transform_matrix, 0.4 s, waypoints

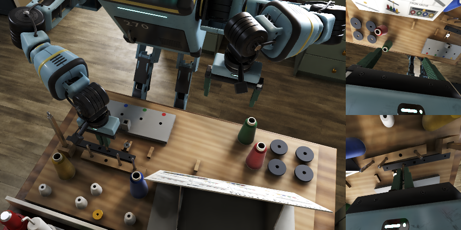R 556 6 103, 0 0 -100, -1 -100 0, 7. L 430 343 304, 0 -2 -100, 2 -100 2, 110. Base. Camera 985 360 966, -56 -17 -81, -30 95 0
right matrix: 1.000 -0.009 0.004 0.556 -0.009 -1.000 0.002 0.006 0.004 -0.002 -1.000 0.103; gripper: 0.007
left matrix: 1.000 0.015 0.002 0.430 0.015 -1.000 -0.020 0.343 0.001 0.020 -1.000 0.304; gripper: 0.110
base: 0.000 0.000 0.000

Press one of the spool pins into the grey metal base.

right matrix: 1.000 -0.009 -0.001 0.434 -0.009 -1.000 0.002 -0.009 -0.001 -0.002 -1.000 0.110; gripper: 0.000
left matrix: 1.000 0.015 0.002 0.430 0.015 -1.000 -0.020 0.342 0.002 0.020 -1.000 0.304
